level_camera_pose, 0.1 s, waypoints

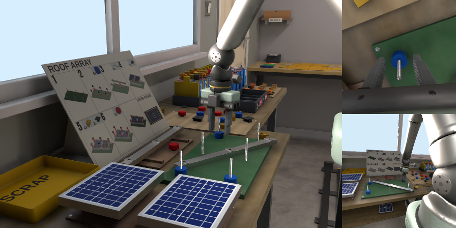R 148 335 1086, 0 100 0, 78 0 -62, 46. Base. Camera 1197, 0 26 97, 100 1 0
R537584522500600500578500438046 B500500500

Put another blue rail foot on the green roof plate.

R539578535500600500589500455046
